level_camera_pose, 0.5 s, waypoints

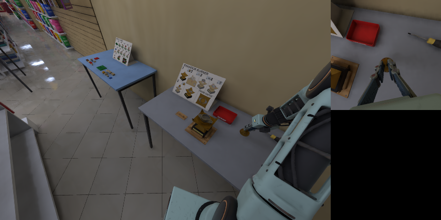R 542 627 439, 9 92 38, 97 0 -24, 15. Base. Camera 750, 0 72 70, 100 0 0
R635657360509592538597500476015 B500500500

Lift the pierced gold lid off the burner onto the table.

R638672359510592538597500474044
